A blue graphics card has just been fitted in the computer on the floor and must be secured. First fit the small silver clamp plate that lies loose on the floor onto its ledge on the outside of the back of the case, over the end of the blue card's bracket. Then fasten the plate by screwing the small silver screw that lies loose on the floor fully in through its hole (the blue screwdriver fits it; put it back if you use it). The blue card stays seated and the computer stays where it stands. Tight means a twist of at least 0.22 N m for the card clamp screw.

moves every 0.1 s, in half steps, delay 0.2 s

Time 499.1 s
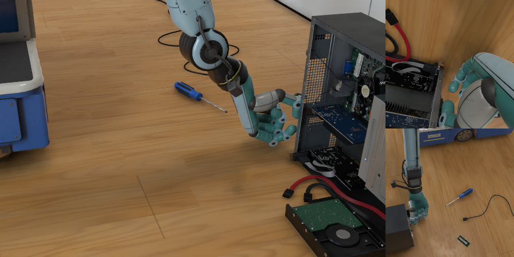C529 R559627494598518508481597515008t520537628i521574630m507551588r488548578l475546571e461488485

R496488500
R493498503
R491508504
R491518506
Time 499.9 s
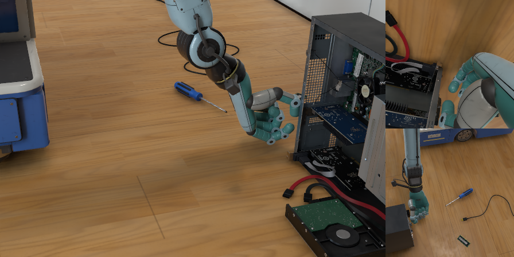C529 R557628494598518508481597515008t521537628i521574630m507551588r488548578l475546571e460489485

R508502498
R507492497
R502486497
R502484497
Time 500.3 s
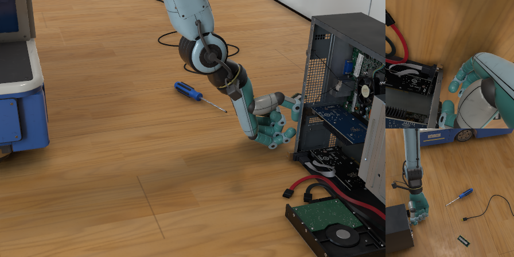C529 R559630494598518508481597515008t521537628i521574630m507551588r488548578l475546571e460491485

R502482497
R502482497
R502480497
R498484499
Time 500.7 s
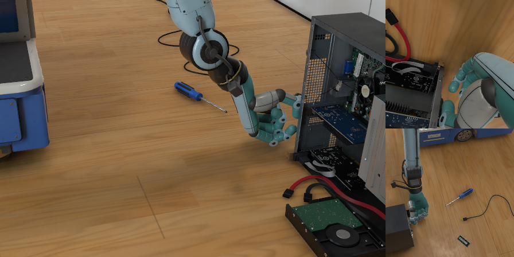C529 R559627494598518508481597515007t520538627i521574630m507551588r488548578l475546571e461488485

R494488501
R493498503t501499501
R490508505
R492518505
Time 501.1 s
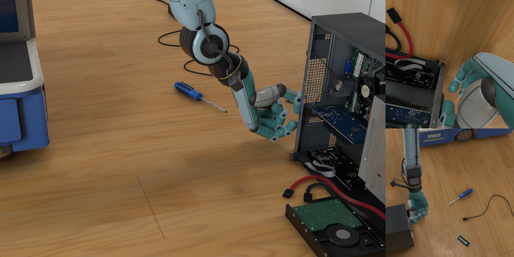C529 R558625493598518508481597515008t521537628i521574630m507551588r488548578l475546571e462486485

R495524504
R501526503
R506522501
R507514500
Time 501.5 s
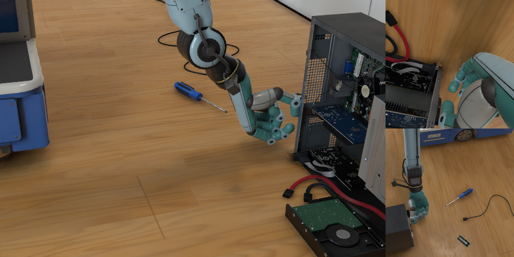C529 R558628494598518508481597515008t521537628i521574630m507551588r488548578l475546571e460489485

R508502498
R507492497
R502488497
R502484497
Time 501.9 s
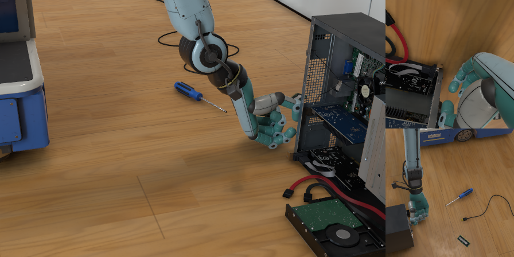C529 R559630494598518508481597515008t521537628i521574630m507551588r488548578l475546571e460491485

R502482497
R502480497
R502480497
R498482499t500499500
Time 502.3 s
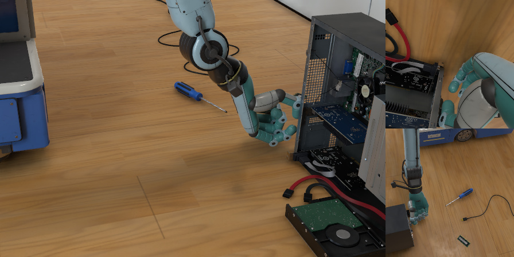C529 R559627494598518508481597515007t520538628i521574630m507551588r488548578l475546571e461489485

R493486500
R491486504
R488488504
R491490504
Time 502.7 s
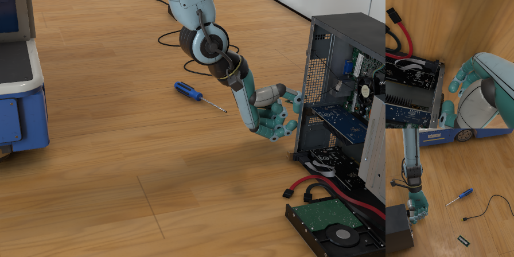C529 R558625493598518508481597515008t520537628i521574630m507551588r488548578l475546571e462485485

hold
hold
hold
hold
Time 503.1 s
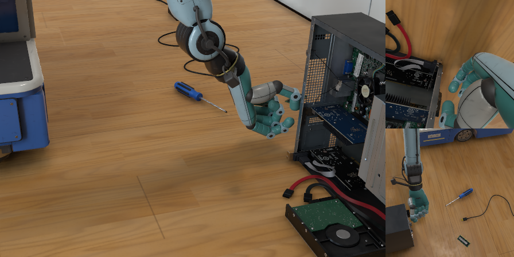C529 R557624494598518508481597515008t520537628i521574630m507551588r488548578l475546571e462484485

R498508499
R498516496
R499524494
R501524494
R505518496
R507510497
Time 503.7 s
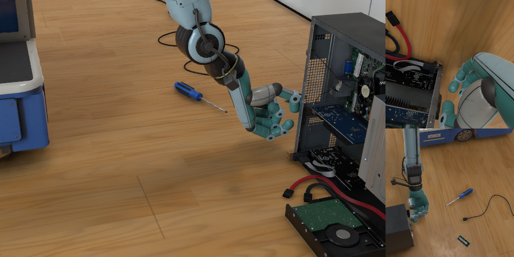C529 R557626493598518508481597515008t520537628i521574630m507551588r488548578l475546571e461487485

R507504500
hold
hold
hold
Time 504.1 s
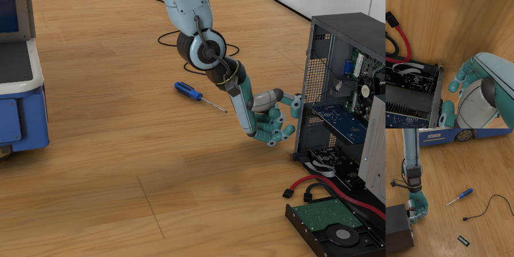C529 R558628493598518508481597515008t520537628i521574630m507551588r488548578l475546571e461489484

hold
hold
hold
R501500498
hold
hold
hold
R500498500
R502498501
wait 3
R498502499
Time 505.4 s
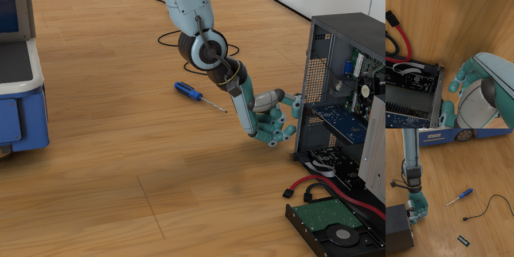C529 R558628493598518508481597515008t520537628i521574630m507551588r488548578l475546571e461489484

R497504498
hold
R501502498
hold
hold
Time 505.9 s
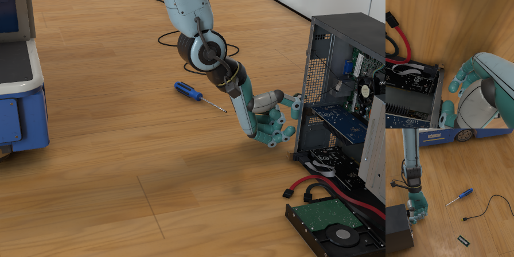C529 R558628493598518508481597515008t520537628i521574630m507551588r488548578l475546571e460489484

R500500500
hold
hold
hold
R502500501
hold
hold
hold
R503498499
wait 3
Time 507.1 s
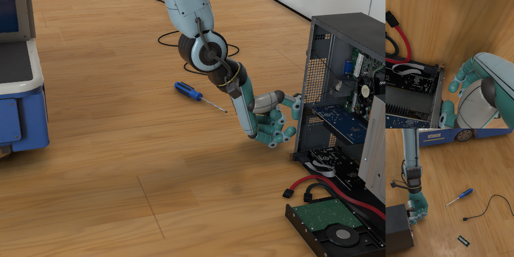C529 R558628493598518508481597515008t520537628i521574630m507551588r488548578l475546571e460490484

Rt501500501
R503498502
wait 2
R504500500
hold
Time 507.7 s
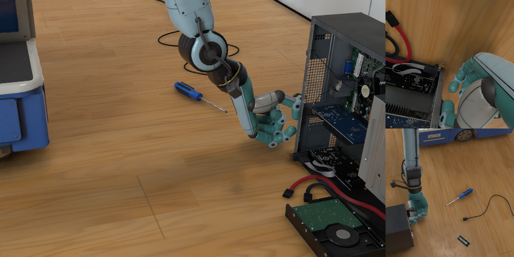C529 R558628493598518508481597515007t521538628i521574630m507551588r488548578l475546571e460490484

Rt500499501
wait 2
R506498501
hold
Rt500498501
hold
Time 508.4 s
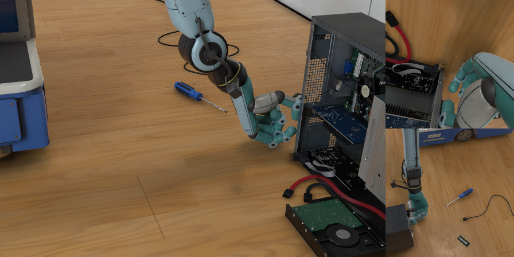C529 R558628493598518508481597515007t521538628i521574630m507551588r488548578l475546571e460490484

Rt499498502
Rt499498502
hold
Rt499497502
hold
R507494500
hold
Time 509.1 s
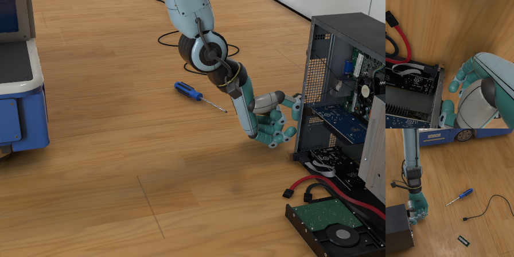C529 R558629493598518508481597515007t521538628i521574630m507551588r488548578l475546571e460490484

R507492500
hold
Rt499496502
hold
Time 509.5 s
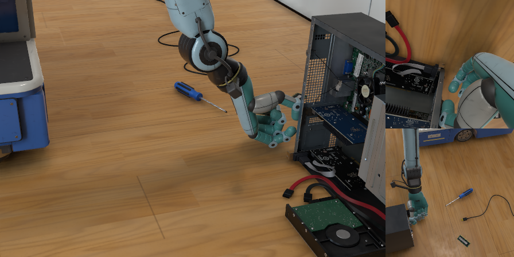C529 R558628493598518508481597515007t521539628i521574630m507551588r488548578l475546571e461490484

Rt499495502
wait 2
R506494501
R506492501t500495502
hold
Rt500495502
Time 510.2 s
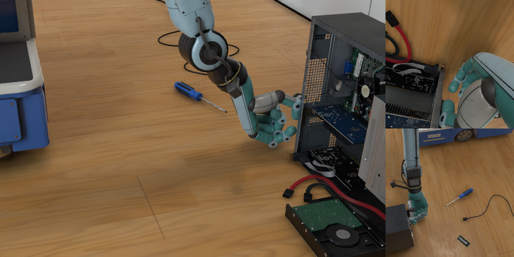C529 R558628493598518508481597515007t520538628i521574630m507551588r488548578l475546571e461489484

Rt499494503
hold
hold
R507492500t499494503
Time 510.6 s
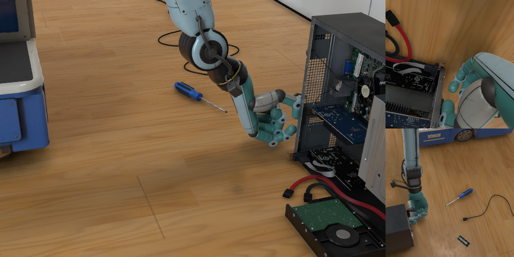C529 R558628493598518508481597515007t521538627i521574630m507551588r488548578l475546571e461489484

R507490500
hold
hold
Rt500494502
